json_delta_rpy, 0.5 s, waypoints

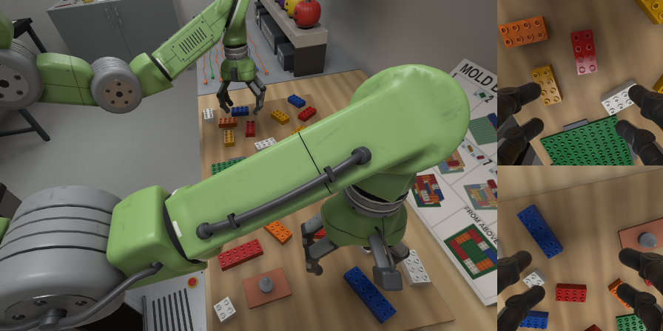R 492 -239 969, -2 0 -100, -94 34 2, 76, tips 18 -50 147, 18 42 147, -18 42 147, -18 -42 147. L 499 271 936, -1 -1 -100, 84 -54 0, 76, tips 18 50 147, 18 -42 147, -18 -42 147, -18 42 147. Base. Camera 329 -362 1356, 17 67 -72, 94 -34 -9

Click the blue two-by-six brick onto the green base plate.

{"right": {"position": {"x": 56.4, "y": -31.8, "z": -24.0}, "rotation": {"roll": 0.0, "pitch": -1.0, "yaw": 27.5}, "grip": 0.43, "thumb": {"thumb_x": 0.0, "thumb_y": 10.3, "thumb_z": -1.0}, "index": {"index_x": 0.0, "index_y": -11.6, "index_z": -1.0}, "middle": {"middle_x": 0.0, "middle_y": -11.6, "middle_z": -1.0}, "ring": {"ring_x": 0.0, "ring_y": 11.6, "ring_z": -1.0}}, "left": {"position": {"x": 24.9, "y": 27.9, "z": 3.5}, "rotation": {"roll": 0.5, "pitch": -0.1, "yaw": 11.1}, "grip": 0.42, "thumb": {"thumb_x": 0.0, "thumb_y": -10.4, "thumb_z": -1.0}, "index": {"index_x": 0.0, "index_y": 12.0, "index_z": -1.0}, "middle": {"middle_x": 0.0, "middle_y": 12.0, "middle_z": -1.0}, "ring": {"ring_x": 0.0, "ring_y": -11.9, "ring_z": -0.9}}, "base": {"forward": -0.1, "left": 0.0, "turn_left": 0.0}}
